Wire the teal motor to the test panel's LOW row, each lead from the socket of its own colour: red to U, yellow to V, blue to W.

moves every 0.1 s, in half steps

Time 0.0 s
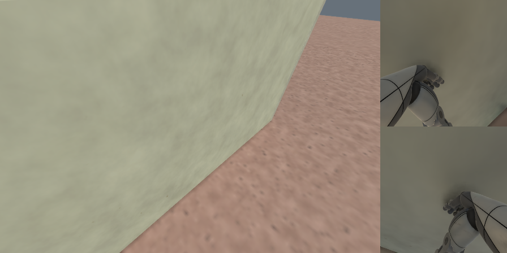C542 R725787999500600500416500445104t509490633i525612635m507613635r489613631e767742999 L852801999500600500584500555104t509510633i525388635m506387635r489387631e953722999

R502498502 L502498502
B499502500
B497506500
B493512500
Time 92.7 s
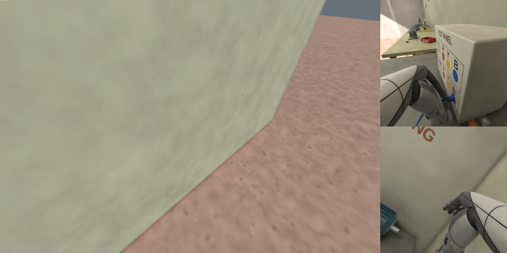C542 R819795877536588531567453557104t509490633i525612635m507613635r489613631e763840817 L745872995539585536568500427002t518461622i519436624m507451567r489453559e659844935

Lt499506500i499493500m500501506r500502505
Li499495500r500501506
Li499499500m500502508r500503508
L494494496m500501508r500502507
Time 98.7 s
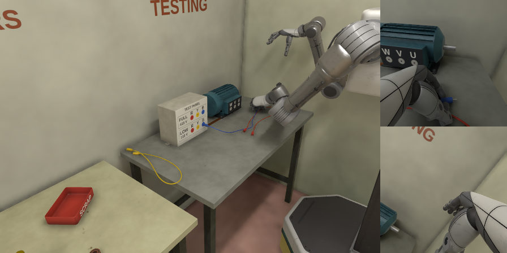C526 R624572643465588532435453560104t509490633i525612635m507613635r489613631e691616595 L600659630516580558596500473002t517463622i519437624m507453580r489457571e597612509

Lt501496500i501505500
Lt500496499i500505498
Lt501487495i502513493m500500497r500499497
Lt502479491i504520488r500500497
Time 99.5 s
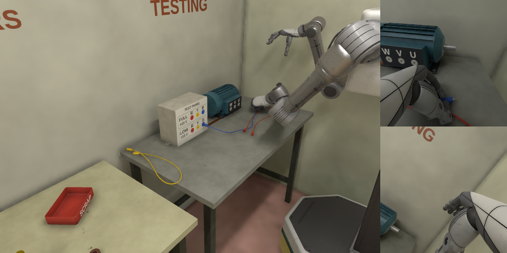C526 R624571643465588532435453560104t509490633i525612635m507613635r489613631e691616595 L600659630516580558596500473000t518461622i520439623m507453574r489456565e597612509

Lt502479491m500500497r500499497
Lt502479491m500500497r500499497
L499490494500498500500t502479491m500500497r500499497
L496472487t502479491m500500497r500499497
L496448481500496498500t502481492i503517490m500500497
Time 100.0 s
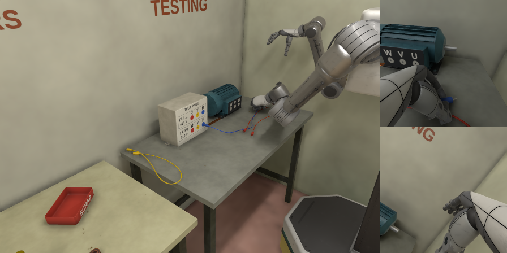C526 R624572643465588532435453560104t509490633i525612635m507613635r489613631e691616595 L600657629516580558597500474000t518461622i520439623m507453570r489455562e597612508

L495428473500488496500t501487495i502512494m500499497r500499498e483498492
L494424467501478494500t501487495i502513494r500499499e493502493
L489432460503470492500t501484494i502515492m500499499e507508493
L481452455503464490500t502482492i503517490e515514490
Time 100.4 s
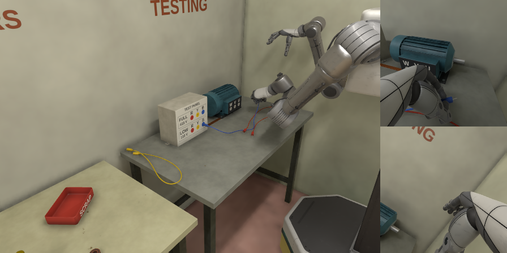C526 R624572643465588532435453560104t509490633i525612635m507613635r489613631e691617595 L598643623511579561599496487000t518461622i522440624m507452567r489454560e595613505

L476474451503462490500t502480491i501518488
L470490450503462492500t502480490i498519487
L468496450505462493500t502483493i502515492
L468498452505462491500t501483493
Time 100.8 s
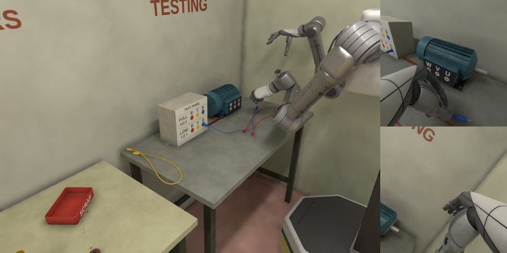C526 R624571643465588532435453560104t509490633i525612635m507613635r489613631e691617595 L593640615501577564599490510000t519455620i521446620m507452567r489453560e599617501

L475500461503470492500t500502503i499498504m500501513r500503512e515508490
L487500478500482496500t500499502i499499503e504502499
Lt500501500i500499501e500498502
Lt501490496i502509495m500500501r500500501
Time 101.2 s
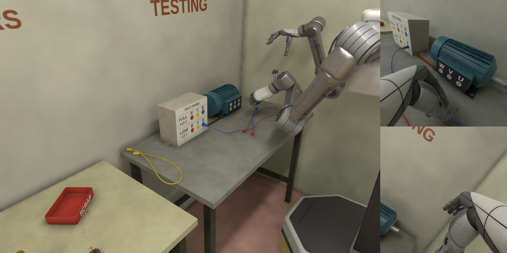C526 R624572643465588532435453560104t509490633i525612635m507613635r489613631e691617595 L588640608493576565595486527000t518457623i519444624m507453580r489457571e601619499

Lt501490496i502510495m500500496r500500497
L500498498500502500500t501492498i501507497m500500497
L500498498500508502500t500499499i500500499m500500499r500500499
L500498500500518504500t499507500i499491500m500500502r500500502
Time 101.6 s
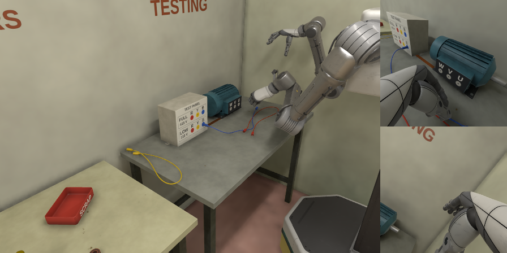C526 R624572643465588532435453560104t509490633i525612635m507613635r489613631e691616595 L588640609494576565596486525000t518456622i520445624m507453577r489457568e601618499

L501498504499526506500t498512500i498486500r500500503
L501496504499530506500m499500502
L501496506499534506500t499506500m499500502
L501498506499536508500e450488482
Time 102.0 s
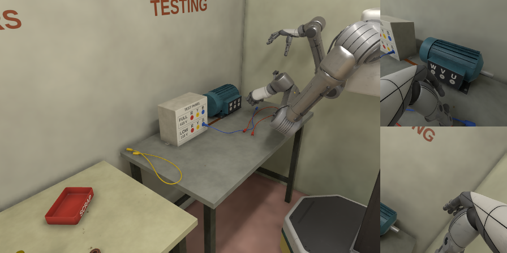C526 R624572643465588532435453560104t509490633i525612635m507613635r489613631e691616595 L589640610504577564599491505009t517467622i518431624m507453579r489457571e594618495

L501498506499538508500m500500501
L501498506497538508500
L501500508497536506500
L503506508499534506500
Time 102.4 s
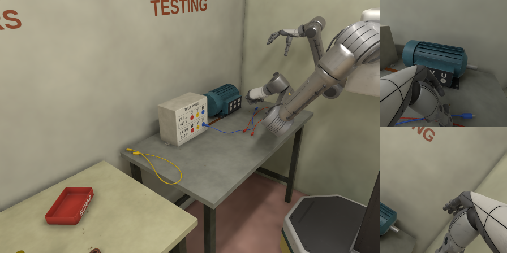C526 R624571643465588532435453560104t509490633i525612635m507613635r489613631e691617595 L590640612515578560598496482010t517468622i518431624m507453580r489457571e585615492

L504514513499530506500e467482494
L506526515500526504500e476484501
L506536517500518502500e491490507
L508536515500512502500e503498508
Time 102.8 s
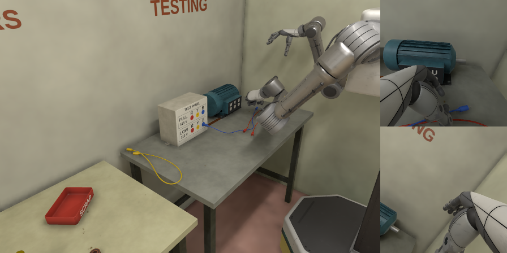C526 R624571643465588532435453560104t509490633i525612635m507613635r489613631e691617595 L591645615524580556593499462010t517468622i518431624m507453580r489457571e580612492

L506528513e507500509
L505520507500504500500
L502508502
L500502498
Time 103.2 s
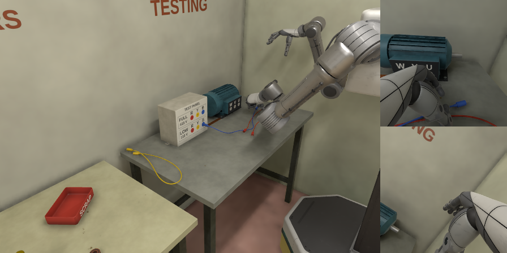C526 R624572643465588532435453560104t509490633i525612635m507613635r489613631e691617595 L592650617526580554591499458010t517468622i518431624m507453580r489457571e581612493

hold
hold
L508502517502500502500
L514506534
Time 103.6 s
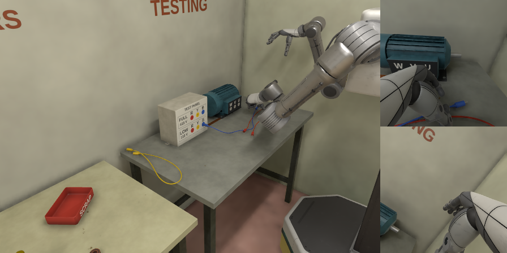C526 R624571643465588532435453560104t509490633i525612635m507613635r489613631e691617595 L593651620525580555591500458010t517468622i518431624m507453580r489457571e582612494

L519512543
L517516538
L513522528e522494531
L506524515e516496520
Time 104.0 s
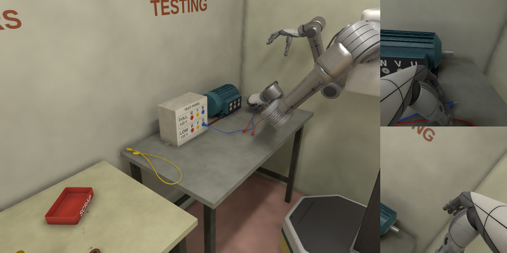C526 R624572643465588532435453560104t509490633i525612635m507613635r489613631e691616595 L596655627525580555591500458010t517468622i518431624m507453580r489457571e588611502

L503522504e511500511
L502518500
L498512500
L496506500
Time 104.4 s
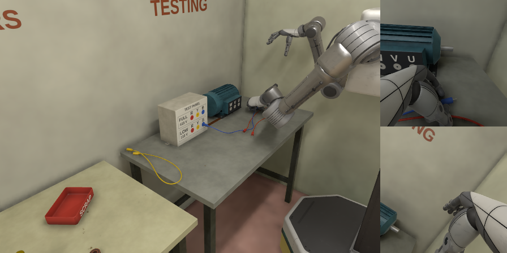C526 R624572643465588532435453560104t509490633i525612635m507613635r489613631e691617595 L596659628525580555591500458010t517468622i518431624m507453580r489457571e590612503

hold
L498500498t500499500
hold
Li500501500
Lt500498500i500502500
Lt501495500i501505500
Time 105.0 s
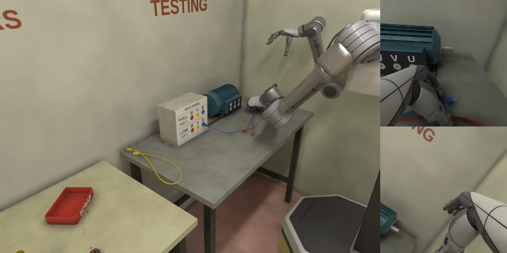C526 R624571643465588532435453560104t509490633i525612635m507613635r489613631e691617595 L596659628525580555591500458009t517467622i518432624m507453580r489457571e590612503

hold
L500500498t501496500i501505500
Lt501496500i500505500
Lt501496500i500505500
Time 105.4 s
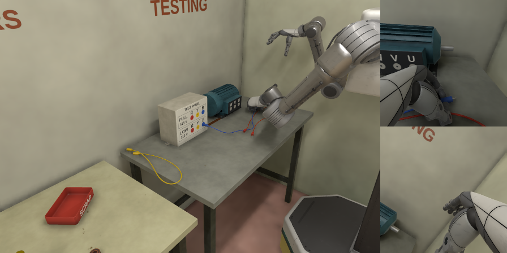C526 R624571643465588532435453560104t509490633i525612635m507613635r489613631e691617595 L596659628525580555591500458002t517463622i519437624m507453580r489457571e590612503

Lt500501500i500501500
Lt500492497i501509496m500500499r500500499
Lt502484494i503516491m500500497r500500497
Lt502478491i504521487m500500496
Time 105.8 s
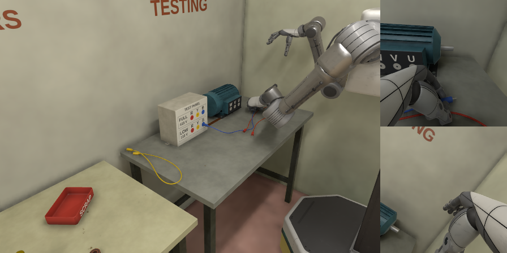C526 R624572643465588532435453560104t509490633i525612635m507613635r489613631e691617595 L596659628525580555591500458000t518462622i519439623m507453579r489457570e590612503

Lt502479491i504520488r500500497
Lt502482493i503517490m500500497r500500497
Lt501488496i502512494m500500497r500500497
Lt501490497i502509496m500500497r500499497
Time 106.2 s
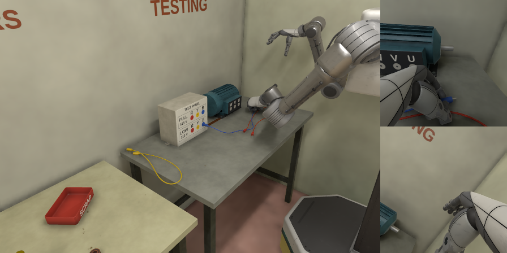C526 R624571643465588532435453560104t509490633i525612635m507613635r489613631e691617595 L596659628525580555591500458000t518461622i519439623m507453574r489456566e590612503

Lt501488496i502512494m500500497r500499497
Lt501486495i502514493m500500497r500499497
L500496498t502484493i503516491m500500497r500499497
L497480492t501484494m500500497r500499497
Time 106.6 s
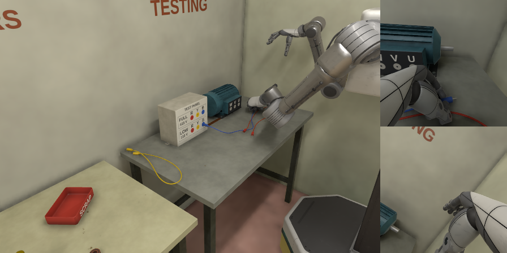C526 R624572643465588532435453560104t509490633i525612635m507613635r489613631e691617595 L596659628525580555591500458000t518461622i519439623m507453571r489455562e590612503

L496460485500496500500t501486495i502513493m500499497
L497446479500486496500t501492498i502508497r500499498
L501442476501476494500t500494498i501506497m500499499r500499499e504504497
L505448474501468492500t501492498i502507497m500499499e518508502
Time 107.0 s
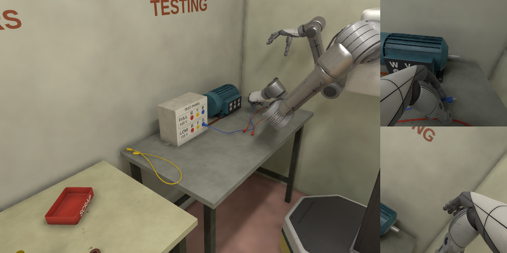C526 R624571643465588532435453560104t509490633i525612635m507613635r489613631e691616595 L595650624522579557594498466000t518462622i519439624m507452568r489454560e588612501

L507454477501464490500t501491497i502509496e531512508
L505462474501460490500t501490497i502510495e537514509
L498468469501460490500t501489496i501511494
L489476462503460490500t501488495i501512493
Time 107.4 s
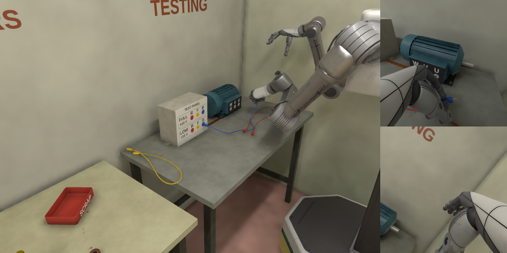C526 R624572643465588532435453560104t509490633i525612635m507613635r489613631e691617595 L595642618510577563599490496000t518461622i519439624m507451567r489454560e595615501

L481482457503460490500t501488496
L474490452503460492500t501489496i502511494
L468496450503460492500t501489496e522514487
L464500447505460493500e518514484
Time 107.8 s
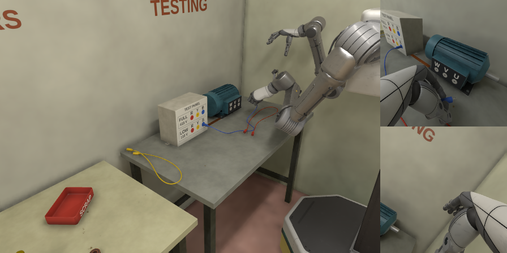C526 R624571643465588532435453560104t509490633i525612635m506613635r489613631e691617595 L588640609497575566596484523000t518461622i519439623m507451567r489454560e601619499

L464498447505460493500e518512484
L464500445505460491500e522512485
L464500445505460491500e522510489
L466500449503462492500e519510492
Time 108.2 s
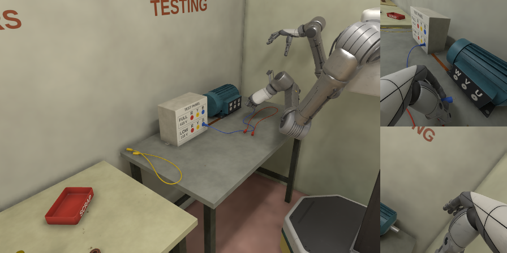C526 R624571643465588532435453560104t509490633i525612635m507613635r489613631e691616595 L581640599485573566587477544000t518461622i519439623m507451567r489454560e605622495

L465500453503464492500e514506498
L466506464501466492500e503500504
L467510476499470492500e497494512
L467518492497474490500t501492497i502507496e487486523
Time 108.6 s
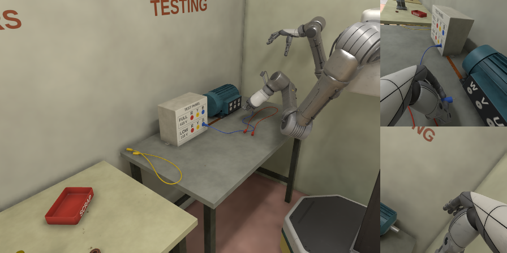C526 R624571643465588532435453560104t509490633i525612635m507613635r489613631e691617595 L573642592474574561571472565000t518461622i519439623m507451567r489454560e606622495

L469522506498478488500t501495498i501505498e476478531
L470526516495482489500m500500501e471474537
L471524521495486491500t501493498i501507497e477474539
L473518521497490494500t501492497i501508496e478476534
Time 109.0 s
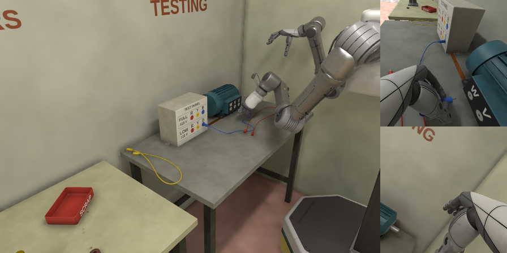C526 R624572643465588532435453560104t509490633i525612635m507613635r489613631e691617595 L567648595472578556560469574000t518462622i519438624m507451568r489454560e601618501

L478512517499494496500t501491497i502509495e481478526
L482506512t501490497i502510495
L489502509t501491497i502509496
Lt500495499i500505498m500500499
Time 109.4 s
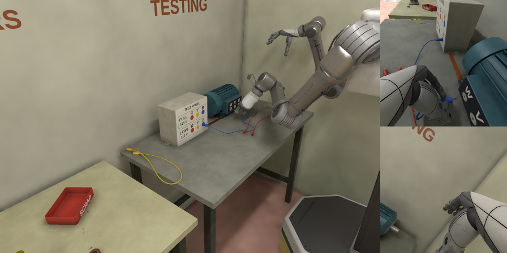C526 R624572643465588532435453560104t509490633i525612635m507613635r489613631e691616595 L563649598472579555558469575000t518461622i520439624m507451568r489454560e599615505

L498498500m501500500
Lr500500501
Lt501495498m500500501
hold
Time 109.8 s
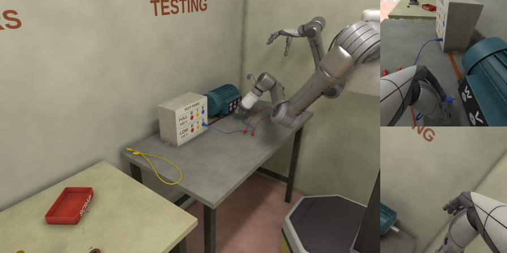C526 R624572643465588532435453560104t509490633i525612635m507613635r489613631e691616595 L563649598472579555558469575001t518462622i519438624m507451568r489454561e599614505

hold
hold
hold
L496498501502500502500
L491498505505500505500
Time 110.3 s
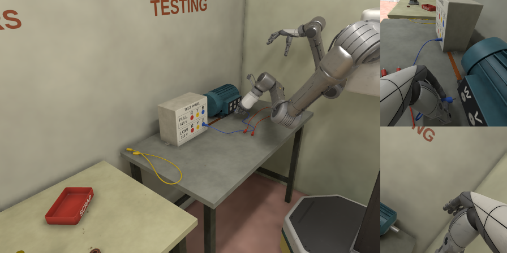C526 R624571643465588532435453560104t509490633i525612635m507613635r489613631e691616595 L563649599471578556559469575001t518462622i519438624m507451568r489454561e599614505

L489496507507500507500
L491496507507502509500
L491498507505502507500
L489500505
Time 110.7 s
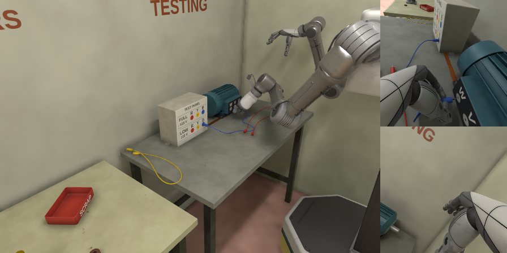C526 R624571643465588532435453560104t509490633i525612635m507613635r489613631e691616595 L561649601468574559561468573001t518462622i519438624m507451568r489454561e598614505

L489498505
L489498505
L494498503
hold
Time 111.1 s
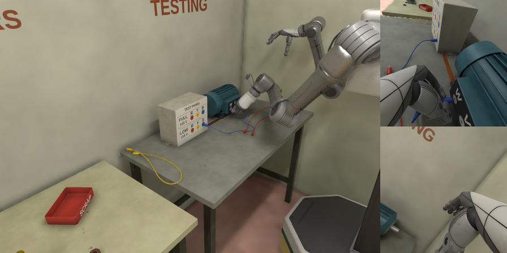C526 R624571643465588532435453560104t509490633i525612635m507613635r489613631e691616595 L559649602468574559561468573001t518462622i519438624m507451568r489454561e597613506

Lt501494498i501506497
Lt501492497i501508496
Lt501490496i502510495
L496498501t502484494i503515492
L493498505t502480492i504519489
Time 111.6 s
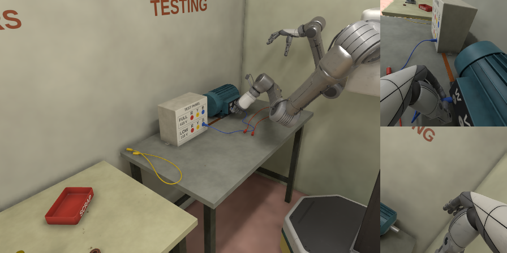C526 R624571643465588532435453560104t509490633i525612635m507613635r489613631e691616595 L559649602468574559561468573000t518461622i519439623m507451568r489454561e597613506

L491500507t502479492i504519489
L491500507t502481492i503517490m500500499
L491498505t502480491i504519489
L491498505t502480491
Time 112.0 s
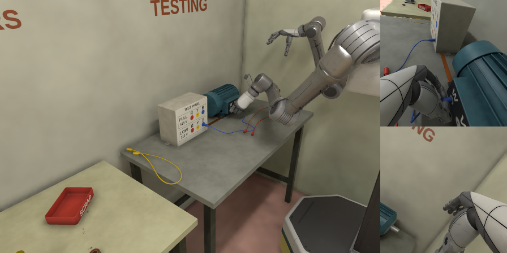C526 R624571643465588532435453560104t509490633i525612635m507613635r489613631e691616595 L557649603468574559561468573000t518461622i521439623m507451568r489454561e597612507

L493498505t502480491
Lt502480491r500500499
L494498503t503480491
Lt502480491
Lt503480491
Lt503480491
Lt503480491
L498498500t503480491
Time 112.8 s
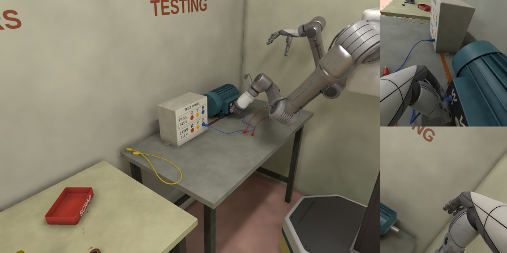C526 R625571643465588532435453560104t509490633i525612635m507613635r489613631e691616595 L557649604468574559561468573000t518461622i519439623m507451567r489454560e597612508

L500498498t503480491
L502498496t503480491
Lt503480491
L502498496t503480491
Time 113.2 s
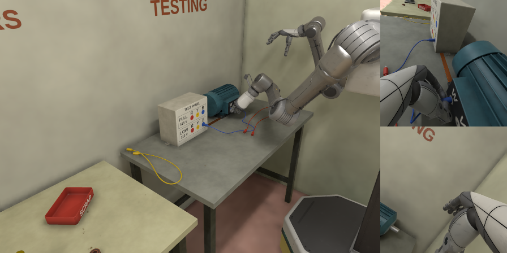C526 R624572643465588532435453560104t509490633i525612635m507613635r489613631e691616595 L557649604468574559561468573000t518461622i519440623m507451567r489454560e597612507

Lt502485494i503514493
Lt501490496i501509496r500499500
Lt501491496i501508496
Lt501489496i500511495
